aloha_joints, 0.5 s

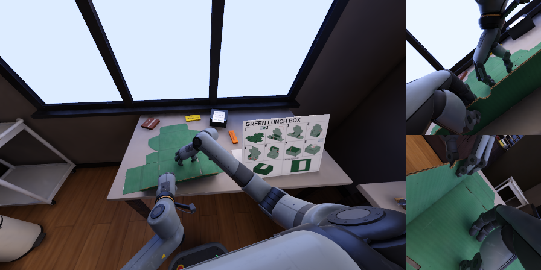R joints 20 17 -27 95 52 -74 -60, 544 -40 800, 19 3 -98, 0 100 3, 45, tips 17 17 123, 26 79 125, 6 79 124, -15 79 121. L joints -8 29 -58 119 -47 -63 71, 422 47 838, 39 0 -92, -92 3 -39, 0, tips 17 -42 121, 24 -56 123, 6 -57 123, -13 -56 121. Torso joints 673. Base. Head -14 46. Camera 125 -20 1429, 68 -17 -72, -25 -97 0
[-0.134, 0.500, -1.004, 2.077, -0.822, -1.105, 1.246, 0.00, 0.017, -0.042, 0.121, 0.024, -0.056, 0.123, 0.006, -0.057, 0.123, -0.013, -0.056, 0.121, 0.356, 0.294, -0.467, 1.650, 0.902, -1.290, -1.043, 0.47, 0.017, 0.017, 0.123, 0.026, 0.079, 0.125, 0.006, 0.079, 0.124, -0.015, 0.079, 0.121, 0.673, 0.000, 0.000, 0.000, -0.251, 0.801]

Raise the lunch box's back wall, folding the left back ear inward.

[-0.221, 0.651, -0.966, 2.175, -0.823, -1.039, 1.293, 0.00, 0.019, -0.056, 0.115, 0.023, -0.046, 0.119, 0.006, -0.055, 0.122, -0.014, -0.053, 0.120, 0.370, 0.257, -0.507, 1.671, 0.852, -1.293, -0.964, 0.53, 0.017, 0.011, 0.123, 0.027, 0.082, 0.125, 0.006, 0.083, 0.124, -0.016, 0.083, 0.121, 0.672, 0.000, 0.000, 0.000, -0.251, 0.801]
